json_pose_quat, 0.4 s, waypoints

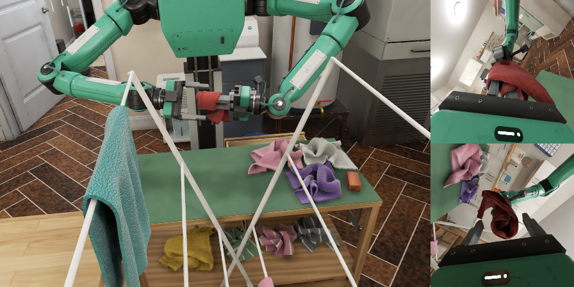R 515 -34 1077, 22 97 -6, -63 18 76, 90. L 524 -14 1081, -22 -97 6, -37 2 -93, 13. Base. Camera 1498 -81 1531, -85 7 -53, 10 99 -4
{"right": {"position": [0.515, -0.034, 1.077], "rotation": [0.307, -0.176, 0.706, 0.614], "gripper": 0.090}, "left": {"position": [0.524, -0.014, 1.081], "rotation": [0.215, 0.055, -0.683, 0.696], "gripper": 0.013}, "base": [0.000, 0.000, 0.000]}

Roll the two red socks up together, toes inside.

{"right": {"position": [0.513, -0.077, 1.059], "rotation": [0.315, -0.243, 0.719, 0.570]}, "left": {"position": [0.531, -0.026, 1.062], "rotation": [0.204, 0.057, -0.720, 0.661]}}
